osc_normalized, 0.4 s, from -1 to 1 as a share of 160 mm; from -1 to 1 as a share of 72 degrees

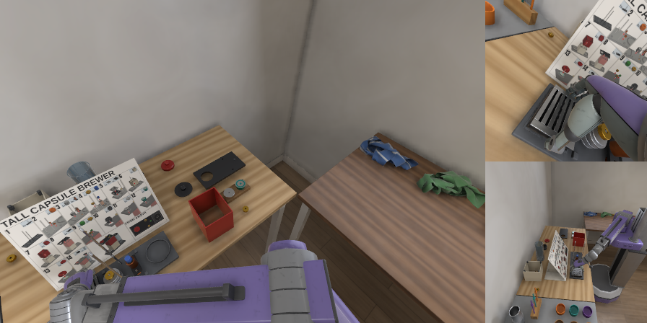R 444 458 45, 0 5 -100, 99 11 0, 93, tips 16 -11 122, 22 100 120, 4 100 123, -13 100 119, -28 93 103. Base. Camera 21 130 894, 55 -36 -75, -55 -84 0

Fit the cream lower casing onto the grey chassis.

[0.001, -0.004, 0.225, 0.000, 0.000, 0.000, -0.99, -0.007, -0.019, -0.014, 0.000, 0.038, -0.019, 0.000, 0.044, -0.006, 0.000, 0.047, -0.006, 0.000, 0.043, -0.024, 0.000, 0.000, 0.000]
